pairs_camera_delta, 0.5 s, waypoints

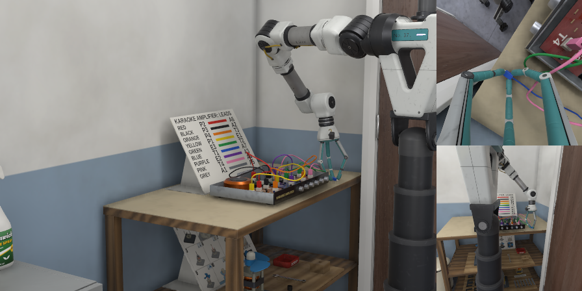R 448 123 2506, 14 99 8, -87 8 49, 17, tips 0 -18 199, 11 6 199, -12 6 199. Base. Camera 1345, 0 -99 -15

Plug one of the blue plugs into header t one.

position x=-1 y=-23 z=-3 rotation rx=+0.2 ry=+0.0 rz=+0.2 grip=-17 thumb thumb_x=+0 thumb_y=+12 thumb_z=-3 index index_x=-12 index_y=-6 index_z=-4 middle middle_x=+13 middle_y=-7 middle_z=-5 | base forward=+0 left=+0 turn_left=+0.0
